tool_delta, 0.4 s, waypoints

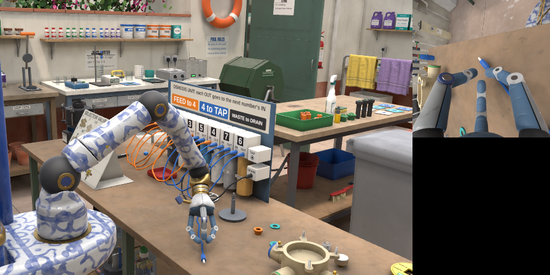R 16 687 1304, 9 64 -76, -6 77 64, 18, tips 0 -17 147, 15 8 146, -14 9 146. Base. Camera 741, 1 26 97, 100 -4 0

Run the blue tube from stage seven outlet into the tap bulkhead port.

R503507520500501501501t500500500i500501500m500500500 B500500500
